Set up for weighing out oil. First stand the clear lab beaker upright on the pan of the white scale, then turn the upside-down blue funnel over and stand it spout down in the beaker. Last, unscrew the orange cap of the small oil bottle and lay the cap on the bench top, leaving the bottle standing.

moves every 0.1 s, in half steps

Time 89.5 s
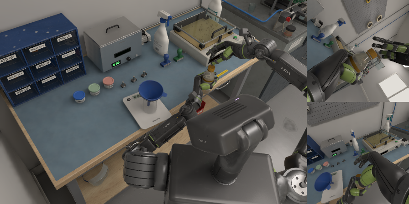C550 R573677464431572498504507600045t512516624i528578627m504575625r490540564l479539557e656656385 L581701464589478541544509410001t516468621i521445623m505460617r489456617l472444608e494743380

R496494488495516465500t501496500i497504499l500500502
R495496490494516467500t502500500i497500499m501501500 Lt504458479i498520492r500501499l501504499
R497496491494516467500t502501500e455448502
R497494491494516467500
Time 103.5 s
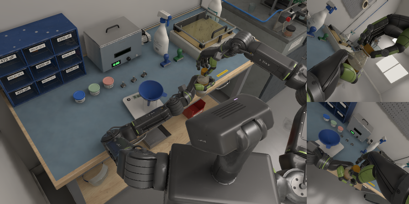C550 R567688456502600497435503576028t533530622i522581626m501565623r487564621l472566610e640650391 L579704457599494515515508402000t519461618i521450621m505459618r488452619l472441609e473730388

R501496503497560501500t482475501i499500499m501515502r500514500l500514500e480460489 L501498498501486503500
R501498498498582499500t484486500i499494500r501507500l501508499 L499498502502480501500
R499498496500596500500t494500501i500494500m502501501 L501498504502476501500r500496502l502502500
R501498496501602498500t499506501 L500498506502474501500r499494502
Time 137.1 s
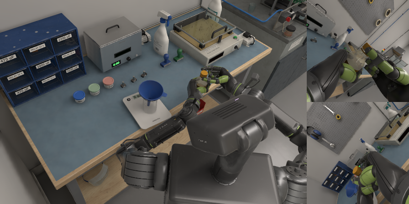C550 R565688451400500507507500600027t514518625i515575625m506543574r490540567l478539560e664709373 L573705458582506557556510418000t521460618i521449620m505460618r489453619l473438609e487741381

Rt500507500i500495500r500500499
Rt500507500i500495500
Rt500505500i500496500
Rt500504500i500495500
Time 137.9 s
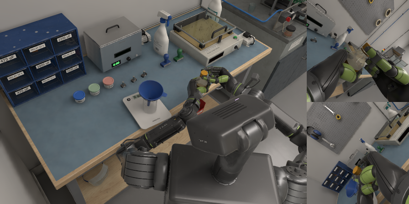C550 R565688451400500507507500600015t515525625i515567626m506543574r490540566l478539560e664709373 L573705458582506557556509418000t521460618i521449620m505460618r489453619l473438609e487741382

Rt505541481i507463481m500500497r500500497l501500497
Rt508555464i511450464
Rm500500497r500500497l501500497
Rt508552466i511450465m500500497r500500497
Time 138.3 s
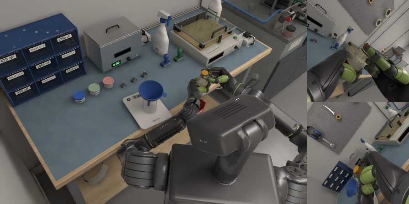C550 R564688451400500507507500600008t515532623i515567624m506543571r490540563l479539557e664709373 L574705459582507557556510418000t520460618i521449620m505460618r489453619l473438609e488741382

Rt508549468i511448464m500500497l501500497
Rt508545471i512446464m500500497r500500497
Rt507543472i512445463m500500497l500500498 Lt505465478
Rm500500497r500501497l500500498
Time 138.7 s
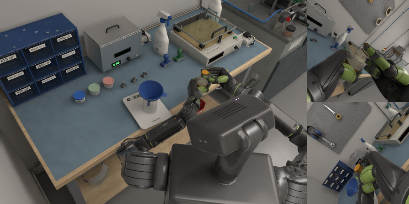C550 R564688451400500507507500600005t515536622i515569624m507544568r490540560l479539554e664709373 L574705459582508556555509417000t520460618i521449620m505460618r489453619l473438609e487740382

hold
Rm500500497l500501498
hold
Rm500501498r499501499e496510499
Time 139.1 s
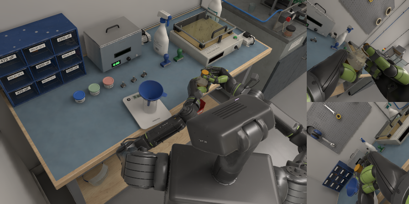C550 R564688451400500506506500600005t515536622i515569624m507544565r491541558l479540552e664709373 L574705459582508556555509417000t521459618i521449620m505460618r489453619l473438609e487740382

Re487528496
Rm500501499l500501499e477542494
Rt507542473r500501499e470548494
Re466552493
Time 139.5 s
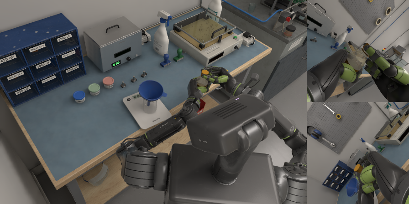C550 R564688451400500506506501600006t515536622i515569624m507545563r490542557l478541551e660717372 L574705459582508556555509417000t521459618i521449620m505460618r489453619l473438609e487740382

R504498501e460554493
R506498502500498500500e459546495
R505500504500486500500e477516505
R506500508501472498500
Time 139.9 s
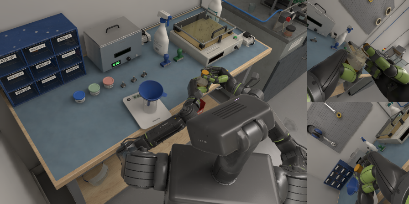C550 R564688450400500504504501600006t515536622i515569624m507545563r490542556l478541551e653725372 L574705459582508556555509417000t521459618i521449620m505460618r489453619l473438609e487740382

R507500511501458498500
R507498511500450500500
R508496509502452501500
R508496507502462501500i511449466r500501499l500501500
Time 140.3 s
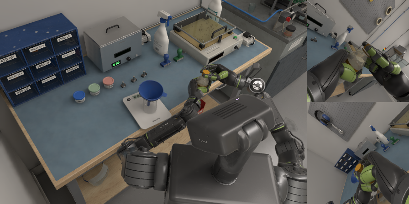C550 R564689451405500468468501595000t516540621i516565622m507545563r490542556l478541551e646721380 L574706459582509556556509418000t520459618i521449620m505460618r489453619l473438609e488740382

R509496505502480501500
Rt505537475 Lt505465479r500501500l499502500
R510496503500500500500
hold
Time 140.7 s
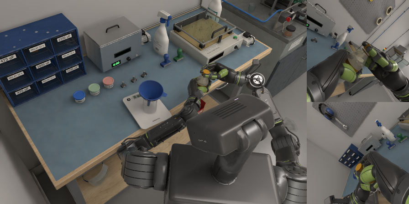C550 R564688450409500459459500591000t516540621i516565622m507545562r490543556l478542551e644720382 L574706459582509557556509418000t520459618i521449620m505460618r489453619l472438609e488740383

R508498507500500500500 L494494494504502495500r499497501l501503500
R508498507500492500500 L494494492504510495500
R508498507500486500500 L495494490504520495500
R508498507500482500500 L496494488504524495500r500501499l501503499
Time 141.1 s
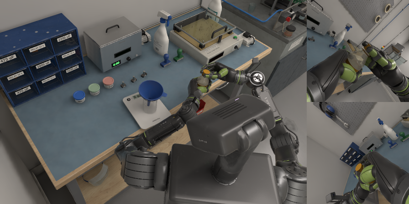C550 R564688450411500454454501589000t516540621i516564622m507545561r490543556l478542551e642718384 L575705458586509551550509414000t520460618i521449620m505460618r488451620l472439610e485739383

R509498505500484500500 L496494488504522495500
R509496505500490500500t506539474i511452467 L493492489504514493500
Lr501503499l500501500
hold
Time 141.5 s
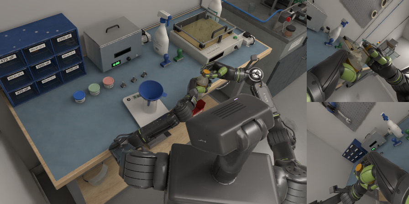C550 R564689450415501447447501585000t516539621i516561622m507545560r490543556l478542551e639716387 L575705457590509542542508409000t520459618i521449620m505460618r488453619l473440609e480737384

hold
R504498499 Lr500499501
R499498497 L493494496
R496498494499496502500 L496494494504510495500
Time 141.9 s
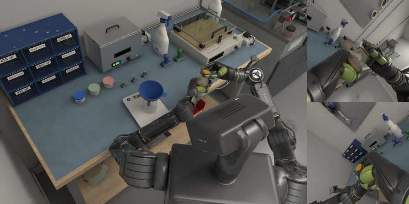C550 R564688450415501448448501585000t516539621i516561622m507545560r490543556l478542551e639717387 L575705457590509542542508409000t520459618i521449620m505460618r489454619l472439609e480737384

R492498493499490502500 L498494493504518495500r499497501l501502500
R488500492500484500500 L499494491503524497500e459474510
R485500489500482500500 L499496489501528496500e456466513
R487498489497484501500t505540473i510454468 Lr500501499e470476509
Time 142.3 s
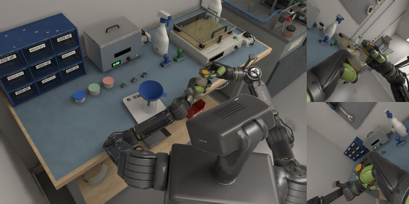C550 R562688449418502442442500582000t516538622i516561622m507545559r490543555l478542551e637715389 L575705455595507530529509405000t520459618i521449620m505460618r488451620l472439609e473733385

L501496496503510499500
Rt506542471i510456469
R497498491 L504494499r501503499
L504494499501506498500
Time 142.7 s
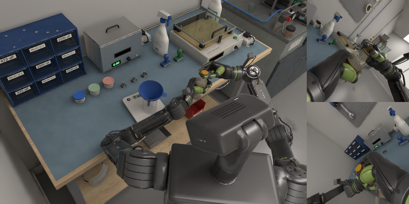C550 R562688449420502440440500580000t516538622i517559621m507545559r490543555l478542551e636714390 L575705455596507527527509404000t520459618i521449620m505460618r488452619l472439609e472732386

R494500492501492496500 L503496497501512498500
R494500492505488491500 L503496497500516500500r500499500
R494498492508482490500 L502494494500522500500
R496498492505480491500i509458471 L502496494500524500500
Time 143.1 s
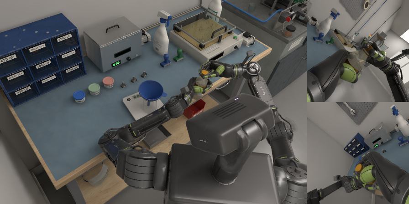C550 R562689449424510436436500577000t517538622i517558621m507545558r490543555l478542551e635710392 L576705454598506520519509402000t521459618i521449620m505460618r489454619l472439609e469729387

R496498492502484494500 L501496496500518500500r500501500l502502499
hold
hold
Lr500499500l500500501
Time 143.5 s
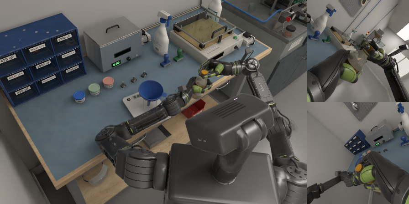C550 R562689449427513433432501573000t517538622i517558621m507545558r490543555l478542551e633707394 L576705453599506514514509401000t521459618i521449621m505460618r489454619l474440609e467726388

R499498491 L503496497
R501490485 L504488493
R502480480 L507478485r500501500l501503499
R504472474 L509468480500508500500
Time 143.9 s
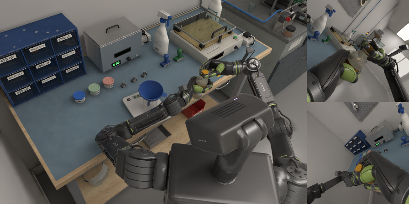C550 R562687447427513433432501574000t517538622i517558621m507545558r490543555l478542551e635707393 L576703452599506514514509401000t521459618i521449620m505460618r489453619l473438610e467726388

R506466470500490500500 L510464476500510500500
R508464469500488500500 L511462474500514500500r500499500
R506464470497486501500 L511462474500518500500
R504470474497482501500 L507466477500522500500
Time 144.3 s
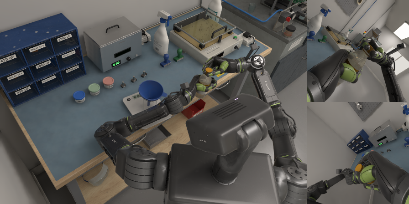C550 R564680443430513430430501571000t517538622i517558621m507545557r490543555l478542551e637705393 L578696447599506509508509401000t521459618i521449620m505460618r489453619l473439609e466722391

R504474476498480499500 L507472479500524500500r500501500l500501500
R501484484498482499500 L505482485500524500500
R497494489497484501500t504543470 L501490492500524500500
Lt505465479r500499500
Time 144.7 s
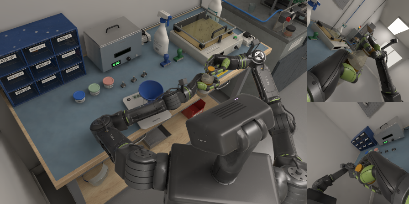C550 R565676440437513423423501564000t516538622i517557621m507545559r490543555l478542551e634702396 L580693442600505494494509401000t521459618i521449620m505460618r489454619l473439609e462714394

hold
R499500491 L500494500501504503500
Lr500501499
hold
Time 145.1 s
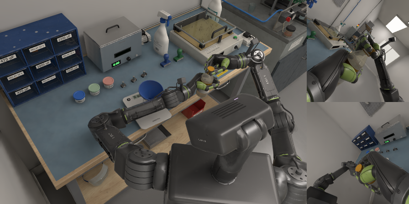C550 R565676440438513422422500562000t516538622i517557622m507545559r490543555l478542551e634701396 L580693442599506492491510401000t521459618i521449620m505460618r489453619l473439609e461712394

R501498496500500500500
hold
hold
R499500496
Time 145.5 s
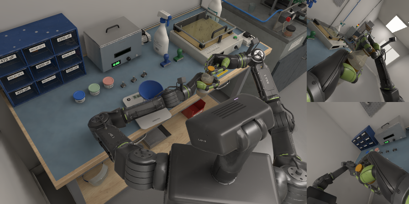C550 R566676441438515423422500562000t516538622i517557622m507545559r490543555l478542551e634700396 L580692442599506491491509401000t521459618i521449620m505460618r489454618l473439609e461711395

R501498496500500500500
hold
hold
hold
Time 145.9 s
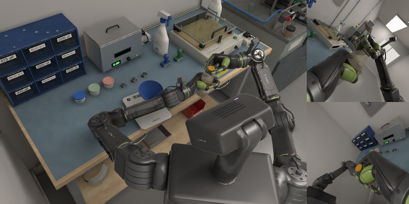C550 R566676441438515423422500562000t516538622i517557622m507545559r490543555l478542551e634700396 L580692442599506491491509401000t521459618i521449620m505460618r489454618l473439609e461711395

R501498496500500500500 Lt505466479i498521488
Rt506543469i508460471 Li499522488l501502500
Lt505467479i499521489
Li499521488
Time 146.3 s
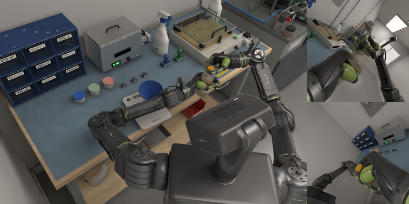C550 R566676441438516423422500563000t516538622i518557622m507545559r490543555l478542551e634700396 L580692442599506491491509401000t521459617i520449620m505460618r489454618l473439609e461711395

hold
R500500494497500501500t503527486i504475487m500500502
R497502491493498502500t500503499i500497499m500500501
R497502491491498501500t500498500i500502500
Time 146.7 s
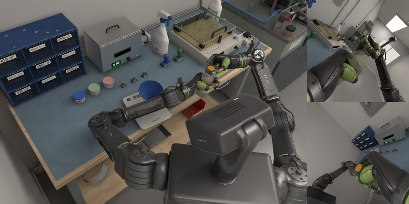C550 R566676441438515423422500563000t516538622i517557622m507546559r490543555l478542551e634701396 L580692442599506491491510401000t521459617i520449620m505460618r489454618l473439609e461711395

R497502491t500497500i500504500m500500501 L500496500i499522488
Rt500487500i500510501m500498503r500499502l500499501 Lt505466480
Rt500471501i499528502m500497508r500499504l500498504
Rt499473502i498532502m500496510r500498508l501497504
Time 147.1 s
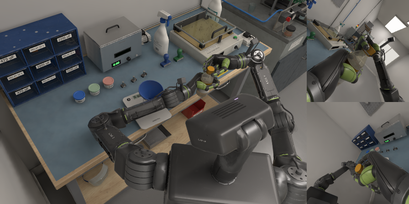C550 R565676440438513422422501562011t516529622i517565623m507545561r490542556l478541551e634701396 L580692442599506492491511401000t521459617i521449620m505460618r489454618l473439609e461712394

Rt499484501i498518501m500499510l501499505
Ri499501500m499502514r500499503
Rm499503512r500500503l500500503
Rm499503511r500500504
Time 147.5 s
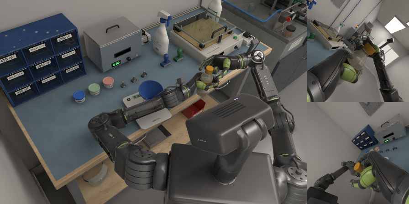C550 R566677441438512422422502562041t515508624i515586625m506543574r490541563l478540557e634701396 L579692443600505492491511401000t522459617i521449620m505460618r489454618l473439609e461712394

R494496492m500503508l500500502
R494496494m500502507r500500502
R494496494l501500501
R494496494r500500499
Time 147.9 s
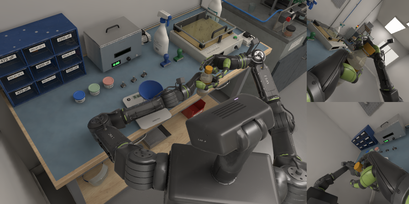C550 R566676441438512423422502563041t515508624i515585625m506543577r490541567l478539559e634701396 L579692443600505492491511401000t522459617i521449620m505460618r489454618l473439609e461712394

R496496494
R496496494m499501504
R496496494m499502502
R495494496
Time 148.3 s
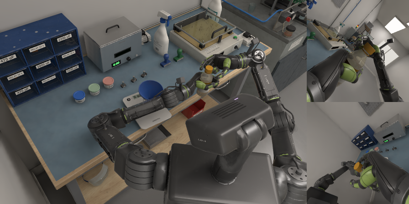C550 R566676441438512422422502563041t515508624i515585625m506543578r490541566l479539559e634701396 L579692443600505492491511401000t522459617i521449620m505460618r489454618l473439609e461712394

R497490497503500499500m500502501
R499482497503502497500m500501502
R502470501506504494500m501501501
R504462501510508489500
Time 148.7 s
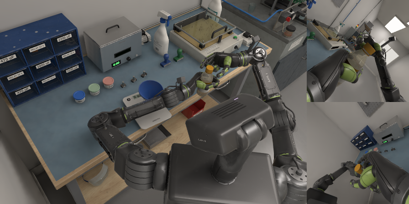C550 R567674442437515424423503564042t515508624i515585625m506544578r490541566l479539559e634698397 L579692443599505491491510401000t522459618i521449620m505460618r489454618l473439609e461711395

R506460502512512483500
R506462500511516480500m500499498
R506470500511520478500m500499497
R505478497512522477500m500499497
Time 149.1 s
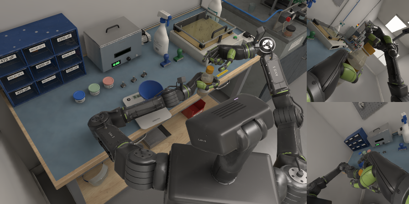C550 R567667443432531433432508573041t515508624i515585625m506544577r490541566l479539559e639691397 L580692443599506491490510401000t522459618i521449620m505460618r489454618l473439609e461711395

R504484495513524475500 Lt502466480l502502499
R502488494513524475500m500500499
R500490494513524475500
R498488493513524475500 Ll501500500
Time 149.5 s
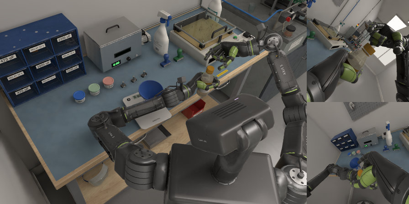C550 R568665444430549449447512584041t515508624i515585625m506544575r490541566l479539559e646685394 L580692443599506491490510401000t521459618i521449620m505460618r489454618l474440609e461711395

R497490495513524475500
R499490496513524475500
R500490494513524475500 Ll500499500
R498490493513524475500
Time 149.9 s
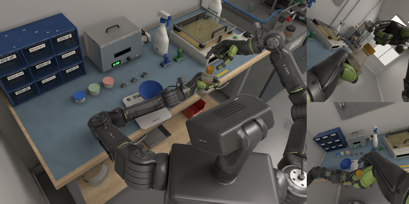C550 R568664444432565465464512592041t515508624i515585625m506544575r490541566l479539559e650677393 L580692443599506491490510401000t521459618i521449620m505460618r489454618l474439609e461711395

R496490492513524475500
R496490494513524473500
R497492495513524473500
R497492495511524474500
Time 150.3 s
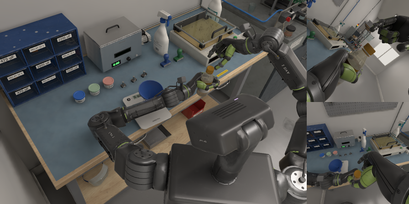C550 R568663444443581485486508599041t515508624i515585625m506544575r490541566l479539559e650668392 L580692443599506491490510401000t521459618i521449620m505460618r489454618l473437609e461711395

R496492494510524476500
R496494494507526477500
R497496495502528480500 L501498498500498500500
R499496496499532485500 L501498498500494500500
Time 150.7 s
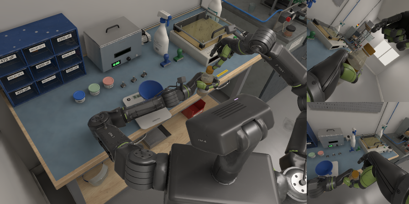C550 R568663444456590499506504600041t515508624i515585625m506544575r490541566l479539559e647660392 L580692443599506491491510401000t521459618i521449620m505460618r489454618l473437609e461711395

R497498495496534488500 L503498499500490500500
R497500495493534489500 L502498501499486502500
R497500497491534489500 L504498501501480503500
R499500497491534489500 L503498505502474501500
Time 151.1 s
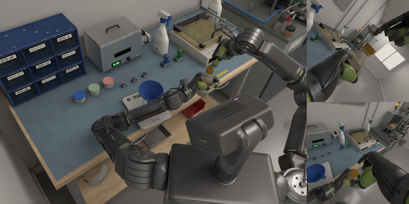C550 R568663444464593505529506596041t515508624i515585625m506544575r490541566l479539559e640653393 L580692444600506500499509400000t521459618i521449620m505460618r489454618l473437609e465717393

R499500497493534489500e466452495 L503498505502470501500
R499500497493534489500e467440485 L500498506502464501500
R499500496493536489500e461438483 L500496506502462501500
R497500495490536491500e455444483 L500498506500462500500
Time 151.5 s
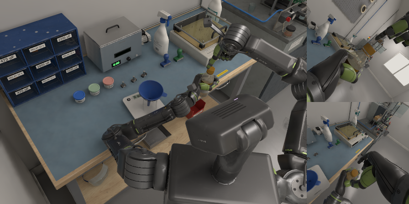C550 R568664444475596508556508583041t515508624i515585625m506544575r490541566l479539559e632641391 L579692447596506528527510404000t521459618i521449620m505460618r489454618l473437609e475728391

R497498497490534491500e451446482 L499496508500462500500
R499502497491534489500e447452481 L498498508502464501500
R499502497493534489500e443456481 L498498506502470501500
R499500497493534489500e439462482 L499498502500476500500
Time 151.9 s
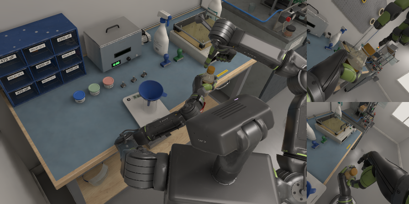C550 R567664444484598507576508565041t515508624i515585625m506544575r490541566l479539559e621630386 L577692450586506551551510414000t521459618i521449620m505460618r489454618l473437609e487734389

R498498499493536489500 L499496502500480500500
R498500499493536489500 L500498500500486500500
R498502499490534491500 L500498500499492502500
R499502497492532491500e440506503 L500498500499496502500
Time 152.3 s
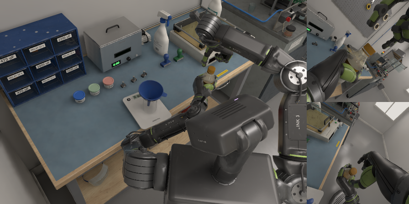C550 R567664444492600505589505545041t515508624i515585625m506544575r490541566l479539559e608629386 L577692451580506560559509420000t521459618i521449620m505460618r489454618l473437609e492736389

R499502497492528491500e441498493 Lt504466480r500501500l499501500
R501500498494524492500e447496487
R501498496497516495500e459494489
R501498496499508497500 Ll501502500
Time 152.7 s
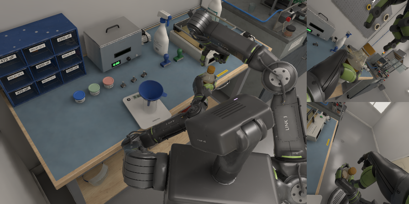C550 R567665444499600501597501525041t515508624i515585625m506544575r490541566l479539559e598627384 L576692452579506561560509421000t521459618i521449620m505460618r489455618l472438609e493736389

hold
hold
hold
hold
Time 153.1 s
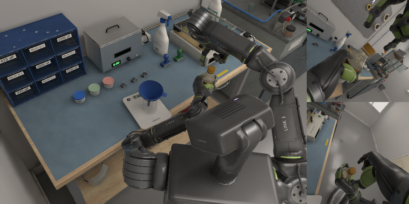C550 R567665444499600501597501524041t515508624i515585625m506544575r490541566l479539559e597628384 L576692452579506561560509421000t521459618i521449620m505460618r489455618l473438609e493736389

hold
hold
R505496497 L503498497
hold
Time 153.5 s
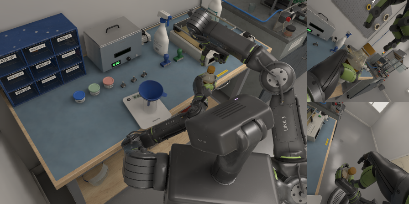C550 R567665444499600501597501524041t515508624i515585625m506544575r490541566l479539559e597628384 L576692452579506561560509421000t521459618i521449620m505460618r489455618l473438609e493736389

hold
hold
Rt500500501
Rt500498501i500503501m500499503r500499501
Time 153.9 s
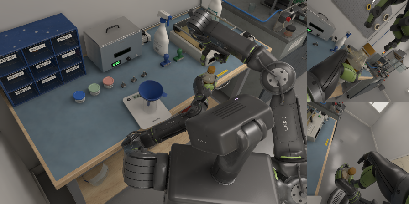C550 R568665444499600501597501524041t515508624i515585625m506544575r490541566l479539559e597627384 L577692452579506561560509421000t521459618i521449620m505460618r489455618l473438609e493736389

Rt500493501i502510501m499503519r500498511l500499504
Rt500486500i504516500m498523541r498509537l501499523
Rt500483499i505516499m498547545r496542553l497520545
Rt500486498i504511498m499558531r496563543l491554543
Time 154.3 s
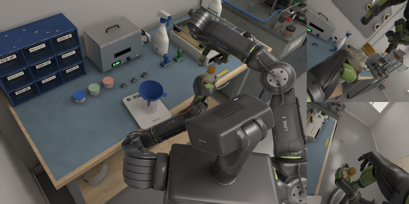C550 R568665444499600501597501524062t515498625i518598626m505553605r490541590l480536573e597627384 L577692452579506561560509421000t521459618i521449620m505460618r489455618l473438609e493736389

Rm500535511r499558519l492564521
Rm500522501r501528502l495543500
Rr501512498l500519493 Lt504467480i498521488
Rt500504501i500497500m500495499r500497499l501496502 Li499522488l500502500
